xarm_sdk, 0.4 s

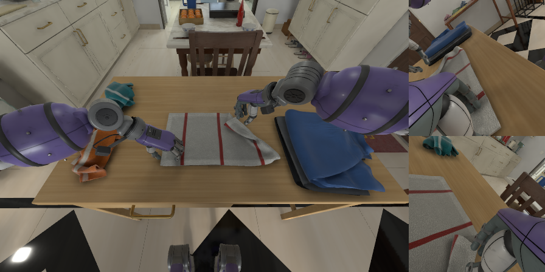R 532 -140 834, -1 0 -100, 84 54 -1, 20, tips 15 29 124, 21 64 125, 4 63 125, -12 61 122. L 408 127 777, 1 -1 -100, 0 100 -1, 47, tips 15 -16 124, 21 -77 126, 4 -78 125, -13 -78 122. Base. Head 0 54. Camera 182 0 1215, 58 0 -81, 0 -100 0
right.set_servo_cartesian([532.3, -140.1, 833.8, -179.6, -0.1, 122.5])
right.set_gripper_position(173)
right.move_thumb(15.4, 28.9, 124.4)
right.move_index(21.1, 63.9, 125.2)
right.move_middle(4.2, 62.9, 125.3)
right.move_ring(-12.3, 61.2, 122.0)
left.set_servo_cartesian([407.7, 126.5, 776.8, -179.7, 0.6, -179.7])
left.set_gripper_position(412)
left.move_thumb(15.3, -16.0, 124.5)
left.move_index(21.0, -77.4, 125.9)
left.move_middle(3.8, -77.6, 125.5)
left.move_ring(-12.5, -77.8, 121.6)
base.move(0.0, 0.0, 0.0)
head.move(0.0, 54.5)

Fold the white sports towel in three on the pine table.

right.set_servo_cartesian([548.9, -122.8, 786.6, -179.7, 0.1, 120.3])
right.set_gripper_position(56)
right.move_thumb(15.9, 37.7, 122.5)
right.move_index(21.1, 58.3, 124.3)
right.move_middle(4.2, 57.8, 124.4)
right.move_ring(-12.3, 58.9, 122.0)
left.set_servo_cartesian([407.4, 127.1, 774.9, -180.0, 0.4, -179.8])
left.set_gripper_position(417)
left.move_thumb(15.0, -16.1, 124.5)
left.move_index(21.0, -77.5, 124.9)
left.move_middle(3.8, -77.2, 125.6)
left.move_ring(-12.4, -77.2, 121.7)
base.move(0.0, -0.1, 0.0)
